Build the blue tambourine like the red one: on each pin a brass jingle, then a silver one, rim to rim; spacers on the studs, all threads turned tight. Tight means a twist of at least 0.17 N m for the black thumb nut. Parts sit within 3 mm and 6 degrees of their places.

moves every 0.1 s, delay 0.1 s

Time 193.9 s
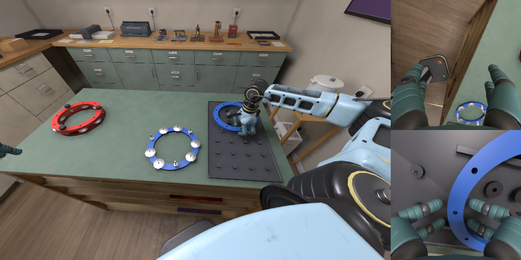C549 R555623355500600500487500599038t519473611i519527612m481527611r481473611e607554300 L380575282500600500477500597112t519566631i519434631m481434631r481566631e376538207 E474549

R500503499
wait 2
Rt500503498i500497498m500497498r500503498
hold
Rt500503498i500497498
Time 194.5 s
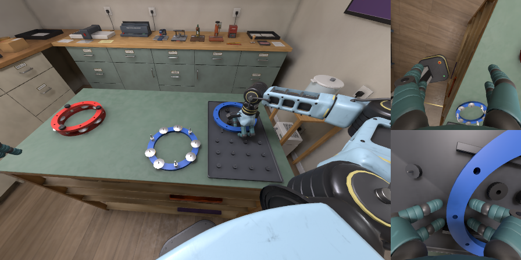C549 R555625355500600500487500599037t519473611i519527611m481526611r481474611e607554300 L380575282500600500477500597112t519566631i519434631m481434631r481566631e376538207 E474549

Rt500503499i500497499m500497499r500503499
Rt500504499i500497499m500496499r500504499
Rt500505500i500496500m500495500r500505500
Rt500505500i500495500m500495500r500505500
Rt500505500i500495500m500495500r500505500
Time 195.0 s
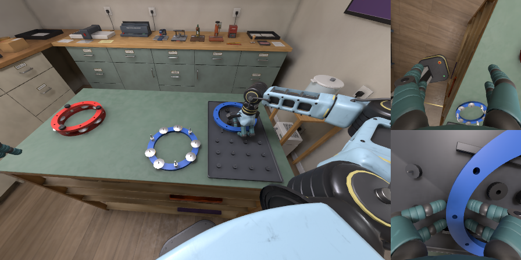C549 R555624355500600500487500599027t519479609i519523609m481522609r481479609e607554300 L380575282500600500477500597112t519566631i519434631m481434631r481566631e376538207 E474549

Rt500501500i500499500m500499500r500501500
Rt500506496i500491494m500491494r500509494
Rt500511491i500482486m500482486r500517486
Rt500515487i500477480m500477480r500522480
Rt500514489i500479482m500479482r500521482
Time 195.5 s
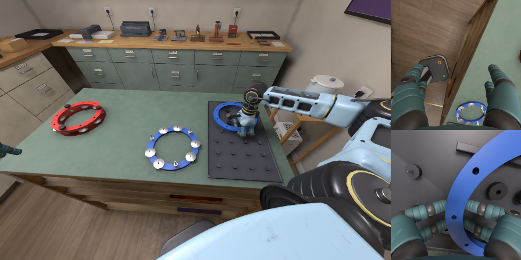C549 R555625355500600500487500599019t519483607i519519608m481518608r481483608e607554300 L380575282500600500477500597112t519566631i519434631m481434631r481566631e376538207 E474549

R500497499501500500500t500513490r500520484
R500494499502500500500i500480483
R500489498
R501484498503500500500
R501477499503500501500
